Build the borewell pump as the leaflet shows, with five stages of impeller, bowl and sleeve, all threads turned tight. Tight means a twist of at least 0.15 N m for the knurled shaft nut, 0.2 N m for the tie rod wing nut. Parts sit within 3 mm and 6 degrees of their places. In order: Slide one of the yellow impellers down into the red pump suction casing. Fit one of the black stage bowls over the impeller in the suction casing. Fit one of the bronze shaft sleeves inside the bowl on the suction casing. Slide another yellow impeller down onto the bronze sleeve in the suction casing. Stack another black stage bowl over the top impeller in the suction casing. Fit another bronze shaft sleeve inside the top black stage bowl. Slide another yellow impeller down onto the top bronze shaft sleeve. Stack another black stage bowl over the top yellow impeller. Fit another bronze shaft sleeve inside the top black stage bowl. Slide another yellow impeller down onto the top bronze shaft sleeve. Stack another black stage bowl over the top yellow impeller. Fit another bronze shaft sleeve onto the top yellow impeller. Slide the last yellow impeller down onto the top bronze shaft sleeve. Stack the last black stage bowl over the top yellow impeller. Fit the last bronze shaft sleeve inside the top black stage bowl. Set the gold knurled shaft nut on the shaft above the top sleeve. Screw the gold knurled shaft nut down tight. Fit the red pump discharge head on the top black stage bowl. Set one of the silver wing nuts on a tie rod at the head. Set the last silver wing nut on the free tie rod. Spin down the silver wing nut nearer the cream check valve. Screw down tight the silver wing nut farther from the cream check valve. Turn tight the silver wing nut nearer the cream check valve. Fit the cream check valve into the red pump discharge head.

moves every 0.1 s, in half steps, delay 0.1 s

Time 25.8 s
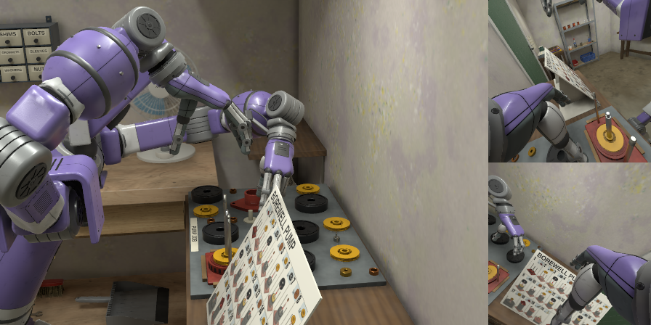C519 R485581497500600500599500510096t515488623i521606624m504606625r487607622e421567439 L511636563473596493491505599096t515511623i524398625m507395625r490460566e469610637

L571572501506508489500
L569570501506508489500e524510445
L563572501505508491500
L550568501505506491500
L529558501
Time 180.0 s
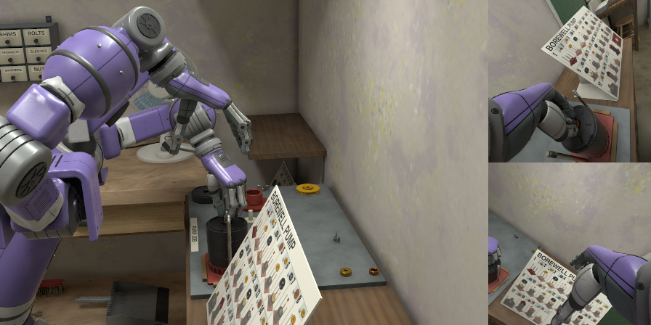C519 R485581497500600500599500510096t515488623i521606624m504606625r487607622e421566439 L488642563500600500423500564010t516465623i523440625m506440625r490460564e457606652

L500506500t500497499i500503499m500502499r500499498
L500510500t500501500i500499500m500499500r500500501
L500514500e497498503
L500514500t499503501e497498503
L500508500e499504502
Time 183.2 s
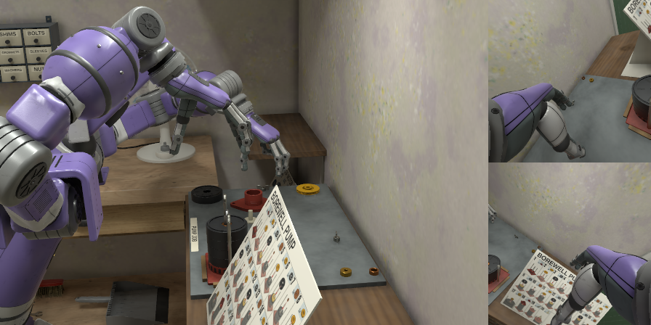C519 R485581497500600500599500510096t515488623i521606624m504606625r487607622e421566439 L510632608499600499408500538079t515500624i524406625m507406625r490459566e436606667

L544534587502480501500e487506507
L544532587501482498500e490510505
L545536592501482498500e492512504
L545534592500482500500
L544534587500482500500
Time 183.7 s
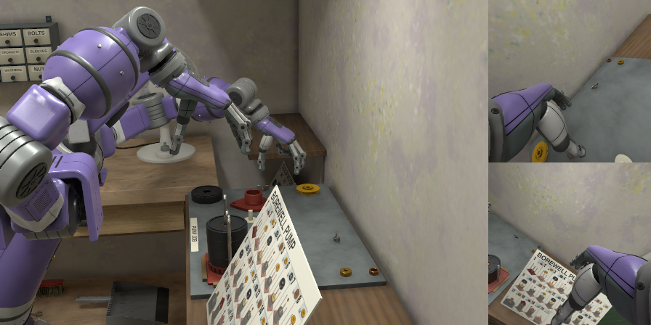C519 R485581497500600500599500510096t515488623i521606624m504606625r487607622e421566439 L523641633500600500402500521079t515500624i524406625m507406625r490459566e433609669

L544534585503484499500
L544534587503484499500
L544532587501482498500
L544534587501482498500
L544534587501482498500
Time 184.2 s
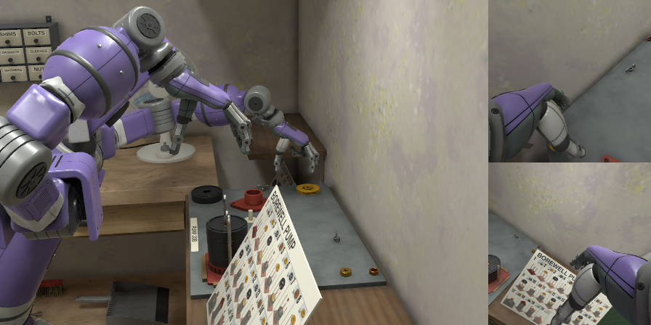C519 R485581497500600500599500510096t515488623i521606624m504606625r487607622e421566439 L535650657499600500400499505079t515500624i524406625m507406625r490459566e438612667

L543534583502482501500
L536534566503486499500
L527538548501490498500
L516538530501494498500
L508534513
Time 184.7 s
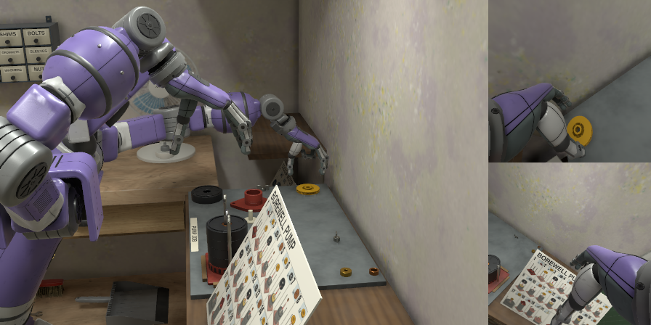C519 R485581497500600500599500510096t515488623i521606624m504606625r487607622e421566439 L544660677500600500400500491079t515500624i524406625m507406625r490459566e449616659

L503522503
Le497496501
hold
hold
hold
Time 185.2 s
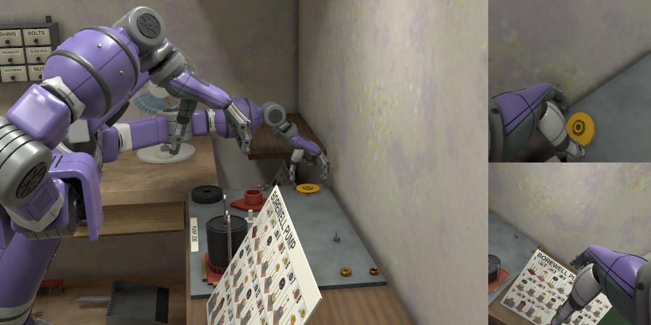C519 R485581497500600500599500510096t515488623i521606624m504606625r487607622e421566439 L545665679500600500400500490079t515500624i524406625m507406625r490459566e450617658

L500510500
L500520500499498502500
L501528498
L501530498
L500528500
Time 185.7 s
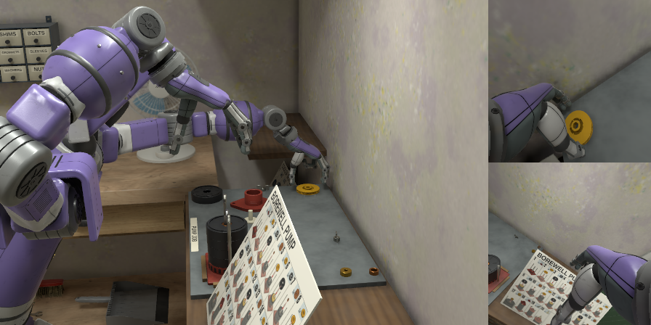C519 R485581497500600500599500510096t515488623i521606624m504606625r487607622e421566439 L545668679499600500401499489079t515500624i524406625m507406625r490459566e450618658

L500522500
L500512500
hold
hold
Lt500496500i500503500m500503500
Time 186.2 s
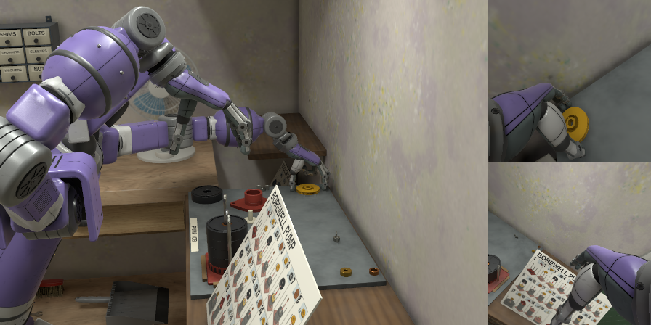C519 R485581497500600500599500510096t515488623i521606624m504606625r487607622e421566439 L545673679500600500401500489079t515500624i524406625m507406625r490459566e451621657

Lt500493500i500509500m500509500
Li500511500m500511500
Lt500494500i500505500m500506500
Lt500499500i501500500m500505500
Lt500493500i500503500m500503500
Lt501479499i499511500m499510499r500500497
Lt502466495i498518498m499517497
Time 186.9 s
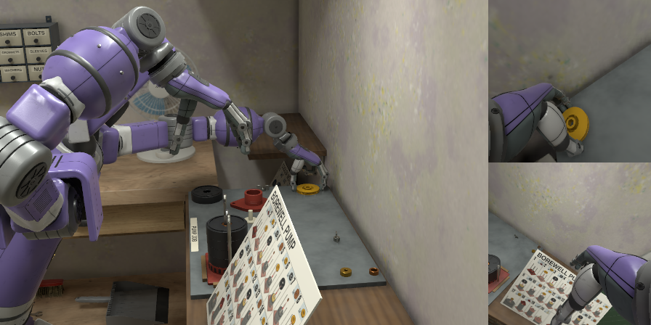C519 R485581497500600500599500510096t515488623i521606624m504606625r487607622e421566439 L545673679500600500401500489066t515494624i524414625m507413625r490459566e450621657

L500500500t503463494i498520498m499519497r500500497
L500486500t503463493i498522497m500520496r500500497
L499468497t502464493i498521497
L491444481500502500500t502465494i499519498m500517497r500500497
L480432458500506500500t502468494i499517498m500515497r500499497
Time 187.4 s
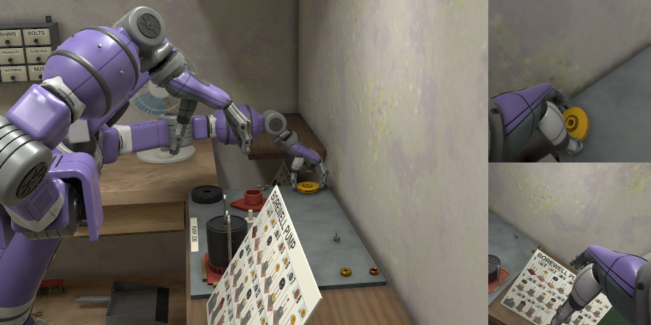C519 R485581497500600500599500510096t515488623i521606624m504606625r487607622e421566439 L545670679499600500401499490062t515492625i524416625m506415625r490459561e450619658

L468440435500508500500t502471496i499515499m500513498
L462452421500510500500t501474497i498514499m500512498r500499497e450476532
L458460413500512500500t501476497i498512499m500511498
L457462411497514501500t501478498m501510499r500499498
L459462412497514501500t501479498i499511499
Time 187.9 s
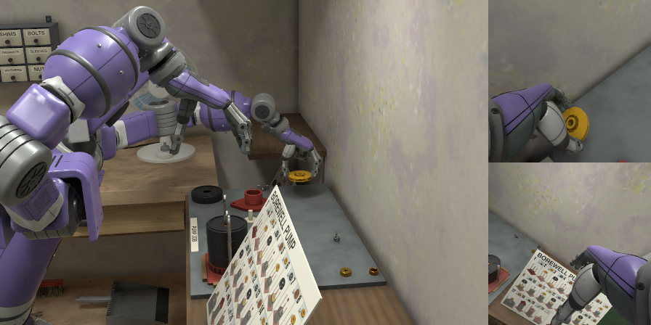C519 R485581497500600500599500510096t515488623i521606624m504606625r487607622e421566439 L537655661500600501400500497062t515493624i524416625m506415625r490458557e439613666

L459460410499512502500i499512499r500499499
L459460412500512500500t501474497i499513499m500513498
L459460412498512499500t502473497i498514499
L457460411497512501500
L457460409499514502500e503480499
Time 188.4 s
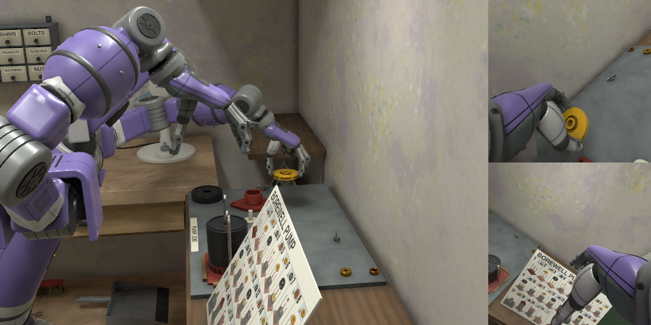C519 R485581497500600500599500510096t515488623i521606624m504606625r487607622e421566439 L525645637500600501400500509062t515493624i524416625m507414625r490457556e433611669

L457462409499514502500
L457462409497512501500
L457464411497514501500
L457470411499516502500
L456476407500514500500
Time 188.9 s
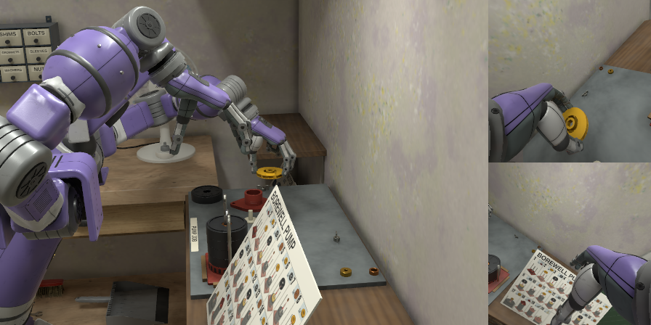C519 R485581497500600500599500510096t515488623i521606624m504606625r487607622e421566439 L513634613500600500402500521062t515493624i524416625m507415625r490457556e436606667

L456482407500512500500e533480481
L456488407499512502500e535478475
L455492404499512502500e541478471
L455498404500512500500
L454500406498512499500
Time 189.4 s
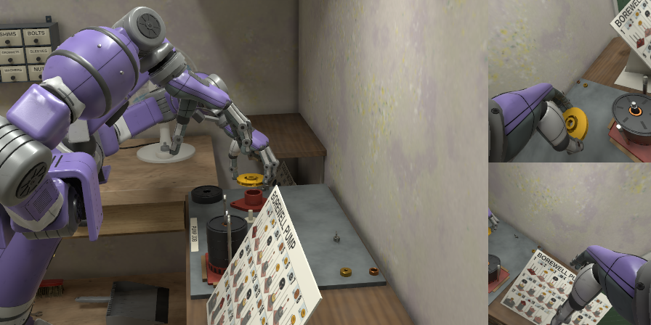C519 R485581497500600500599500510096t515488623i521606624m504606625r487607622e421566439 L501630587499600501405499532062t515493624i524416625m507415625r490457556e446601661

L455502408497512501500
L459502416499512502500
L468502433500510500500
L478502455500506500500
L490500480
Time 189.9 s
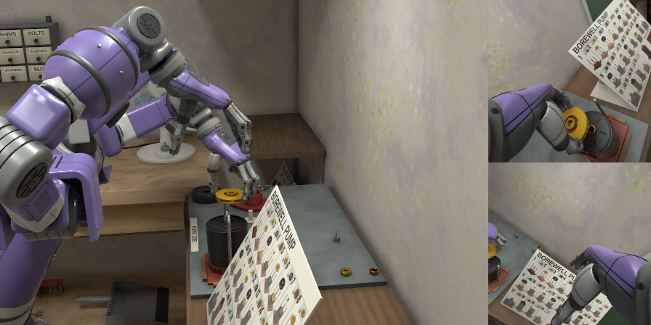C519 R485581497500600500599500510096t515488623i521606624m504606625r487607622e421566439 L490630564500600500409500542062t515493624i524416625m507415625r490457556e458597649

hold
L500500500498502499500
hold
hold
L498510499503502499500e499498502
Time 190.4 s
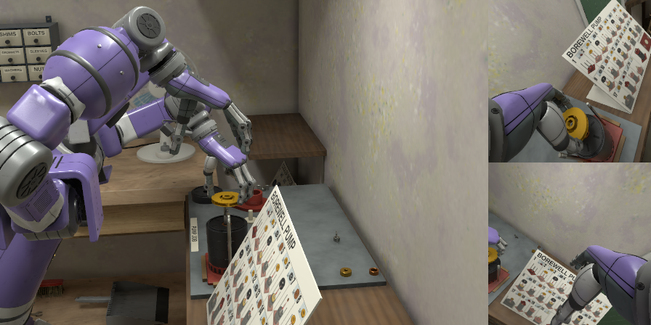C519 R485581497500600500599500510096t515488623i521606624m504606625r487607622e421566439 L489630562500600500410500544062t515493624i524416625m507415625r490457556e460597647

L496522499503504497500e499502502
L496528499503504497500
L498530499
L500528500
L500526500
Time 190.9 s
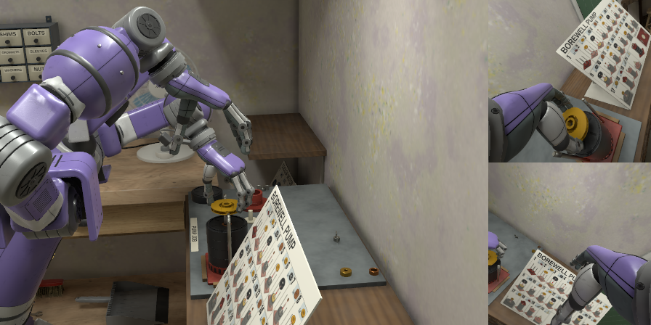C519 R485581497500600500599500510096t515488623i521606624m504606625r487607622e421566439 L488636562502600502411501546062t515493624i524416625m507415625r490457556e460599647

L500522500
L500520500t502479498i499511499m500510498
L500512500t501493500i500504500m500503500
Lt500501500i500499500m500499500
Lt500501500i500498500m500499500
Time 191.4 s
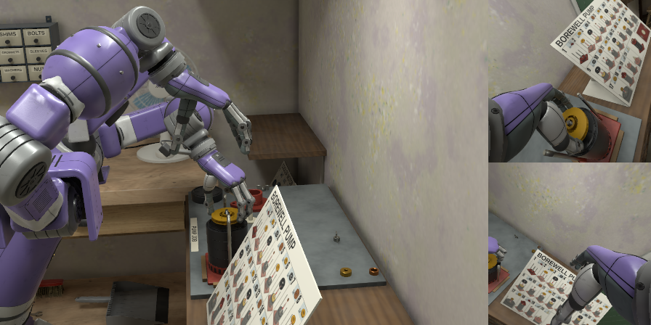C519 R485581497500600500599500510096t515488623i521606624m504606625r487607622e421566439 L488641562502600502411501546063t515493624i524416625m507414625r490457556e460602648

Lt500501500i500498500m500498500
Lt500502500i500498500m500498500
Lt500504500i500495500m500495500r500501502
Lt500503500m500497500r500501505
Lt500501500r500503506
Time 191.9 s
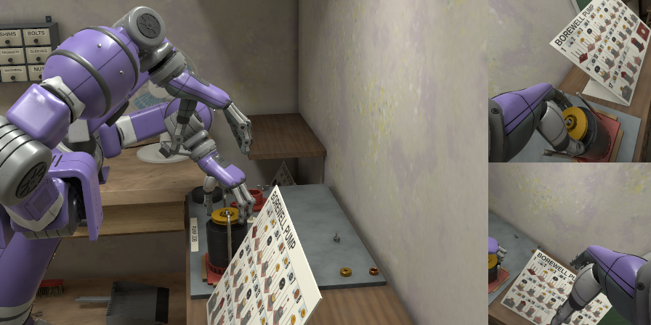C519 R485581497500600500599500510096t515488623i521606624m504606625r487607622e421566439 L488642562502600502411501546070t515497624i524412625m507411625r490457556e460602648

Lr500502506
Lr500501505
L499492502r500500504
L501484503498502499500
L501482503496502501500
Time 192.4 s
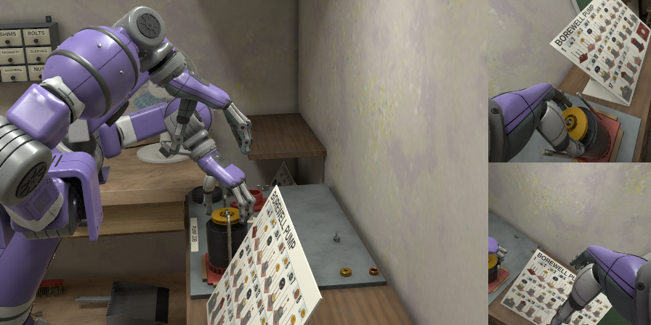C519 R485581497500600500599500510096t515488623i521606624m504606625r487607622e421566439 L488641562502600502411501546074t515498624i524409625m507409625r490460565e460602648

L501484503496500501500
L499490502
hold
hold
Lt500497500i500504500m500503500
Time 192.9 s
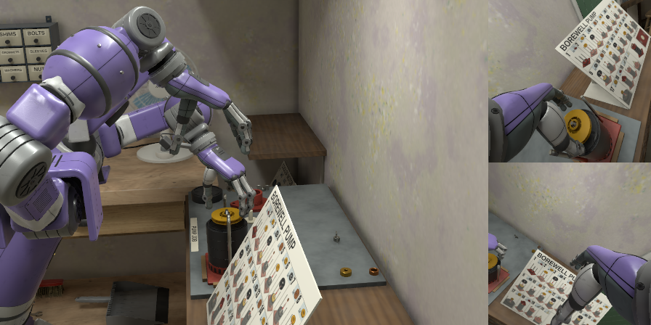C519 R485581497500600500599500510096t515488623i521606624m504606625r487607622e421566439 L488638562502600499411502546074t515498624i524409625m507409625r490460566e459601649

Lt500491500i500509500m500509500
Lt500488500i500512500m500512500
Lt500496500i500502500m500502500
Lt501485499i499507500m500506499r500500498
Lt500498500i500503500m500503500r501500500
Li500502500m500501500r500500501
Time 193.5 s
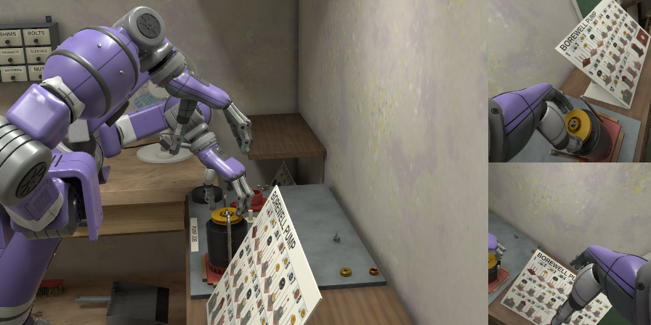C519 R485581497500600500599500510096t515488623i521606624m504606625r487607622e421566439 L488638562502600499411502546053t515486624i524418625m507418625r490460565e459601649

Lt500488498i500508499m500508499r500500499
Lt500501500i500501500m500501500r500500501
Lt500502500i500499500
Lr500500501
hold
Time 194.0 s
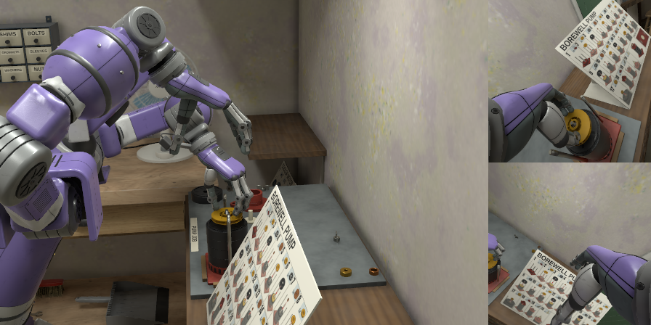C519 R485581497500600500599500510096t515488623i521606624m504606625r487607622e421566439 L488638562502600499411502546043t515481624i524424625m507423625r490460566e459601649

hold
L500508500
L500516500
L500522500
L499532502
L499538502
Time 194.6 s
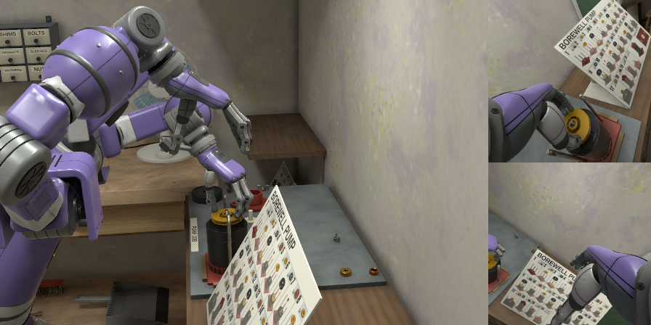C519 R484581497500600500599500510096t515488623i521606624m504606625r487607622e421566439 L488639562502600499411502546047t515484624i524423625m507423625r490460566e459602649

L499538502m500499501
L499530502
Lt500499501i500499501
hold
Lt501499501m500499501
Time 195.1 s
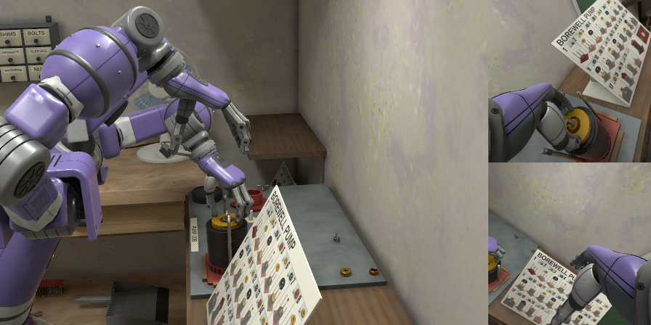C519 R484581497500600500599500510096t515488623i521606624m504606625r487607622e421566439 L488642562502600499411502546047t515485624i524423625m506422625r490460566e459604649

L499526502t501502501i500496500m499497501
L499516502m499496501e497498501
L499502502t501503501i500495500
L499490502t501504501i500498500m500496501
L500476500t500504500i500499500m500495500
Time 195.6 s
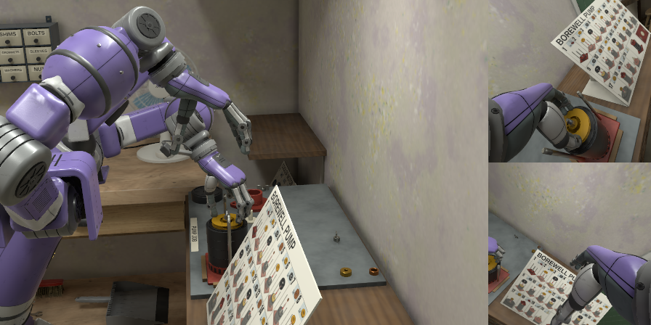C519 R485581497500600500599500510096t515488623i521606624m504606625r487607622e421566439 L488642562501600500411501546052t515486625i524418625m506420626r490460566e459603649

L500464500t500507500i500494500m501493500
L499458504t500512499i500489500m500489499
L495446528500504500500t500516500i500485500m500486500
L491442556499508502500t500517499i500484500m500484500
L486462586499510502500t500514498m500487499
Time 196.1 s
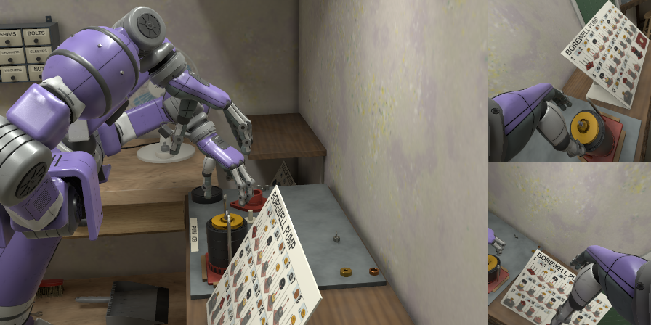C519 R485581497500600500599500510096t515488623i521606624m504606625r487607622e421566439 L487630566501600499412502548083t515502625i524404626m506404626r490460566e457599651

L482488603500512500500i500493499m500492499
L481504607500512500500t500503499
L481510607500512500500
L481518607502514501500
L482524603501514503500
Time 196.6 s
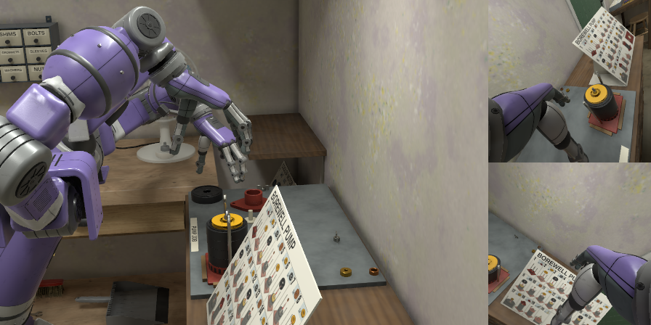C519 R485581497500600500599500510096t515488623i521606624m504606625r487607622e421566439 L482628594502600499418502557096t515512623i524394624m506394625r490460566e431604670

L482532603501514503500
L483536602502514501500
L483540602502514501500
L483540600502512501500
L483540602502512501500e429504499
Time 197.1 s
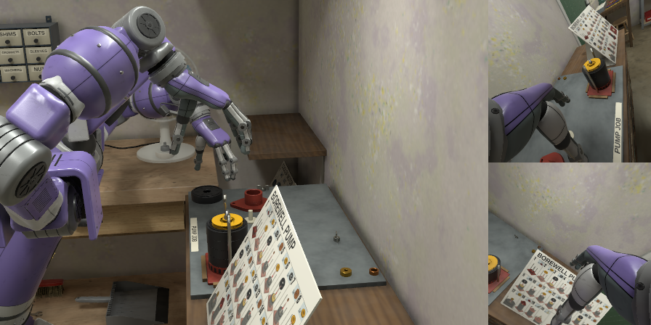C519 R485581497500600500599500510096t515488623i521606624m504606625r487607622e421566439 L478638622500600499426501567096t515512623i524395624m506394625r490460566e402609676

L481538599500512500500e444506497
L483538600500514500500e459506496
L483540602502514501500
L483542602502514501500
L483540600502512501500
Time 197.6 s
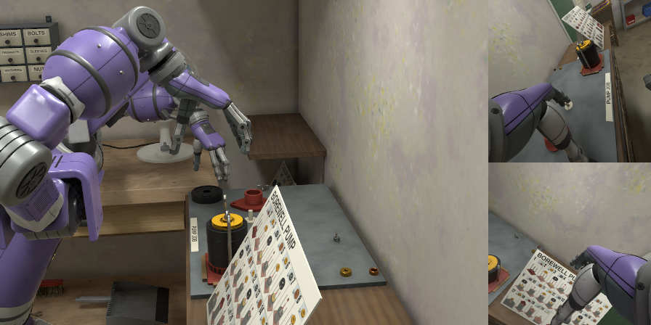C519 R485581497500600500599500510096t515488623i521606624m504606625r487607622e421566439 L473649649500600499435501576096t515512623i524395624m506394625r490460566e387610675

L483546593502512501500
L485550581502510501500
L492548552502506501500
L495540522
L499524504
